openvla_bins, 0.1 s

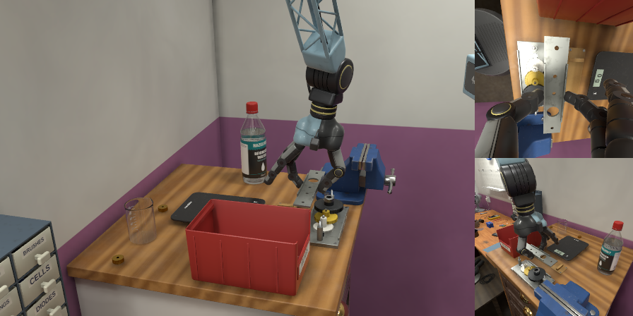R 181 60 1265, -9 91 42, -94 -21 26, 34, tips 0 -29 176, 30 100 175, 0 28 177, -30 99 175. Camera 643, -5 -93 -36

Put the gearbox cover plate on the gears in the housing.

136 130 126 128 128 128 32 128 128 128 128 128 128 128 128 128 128 128 128
